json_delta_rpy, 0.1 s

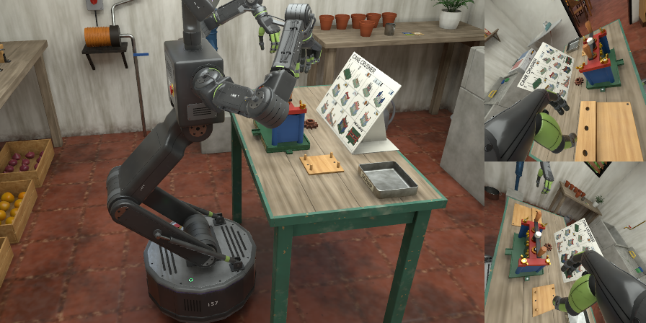R 322 -270 1148, -2 -1 -100, 68 73 -2, 50, tips 15 14 124, 24 79 126, 6 80 125, -10 40 66, -21 39 59. L 409 304 1059, -1 0 -100, -47 88 0, 45, tips 15 -17 124, 23 -77 125, 6 -77 125, -10 -40 66, -21 -39 60. Base. Camera -245 -1541 1615, 24 83 -50, 96 -28 0

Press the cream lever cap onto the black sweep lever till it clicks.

{"right": {"position": {"x": 0.3, "y": -0.1, "z": -1.1}}}
